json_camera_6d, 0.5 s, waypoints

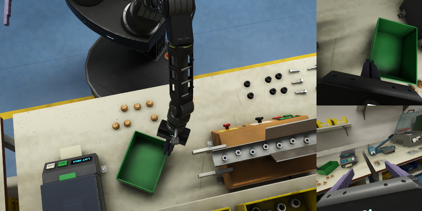R -624 -311 1222, -2 100 -5, -100 -2 -5, 110. L 37 179 1290, -16 67 72, -94 -33 10, 4. Camera 1337, 1 -33 -94
{"right": {"position": [-0.624, -0.311, 1.222], "rotation": [0.051, -0.051, -0.997, -0.999, -0.022, -0.050], "gripper": 0.110}, "left": {"position": [0.037, 0.179, 1.290], "rotation": [-0.307, 0.663, -0.683, -0.939, -0.328, 0.104], "gripper": 0.004}}

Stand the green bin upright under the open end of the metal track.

{"right": {"position": [-0.623, -0.311, 1.222], "rotation": [0.051, -0.052, -0.997, -0.999, -0.022, -0.050], "gripper": 0.110}, "left": {"position": [0.080, 0.162, 1.265], "rotation": [-0.174, 0.697, -0.696, -0.980, -0.189, 0.057], "gripper": 0.000}}
